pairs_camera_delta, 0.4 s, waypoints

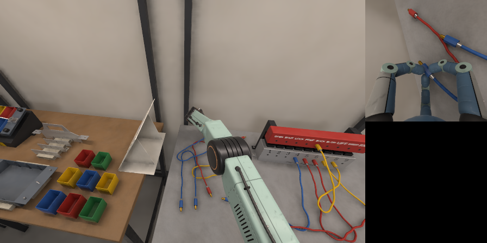R 210 71 928, 60 39 69, -69 70 21, 13, tips 0 -12 130, 14 6 132, -14 6 132. Base. Camera 1565, 0 -75 -66

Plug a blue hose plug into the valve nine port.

position x=-24 y=-46 z=-74 rotation rx=+7.1 ry=+8.5 rz=-13.3 grip=-12 thumb thumb_x=+0 thumb_y=+3 thumb_z=-1 index index_x=-13 index_y=-4 index_z=-9 middle middle_x=+12 middle_y=-4 middle_z=-8 | base forward=+0 left=+0 turn_left=+0.0
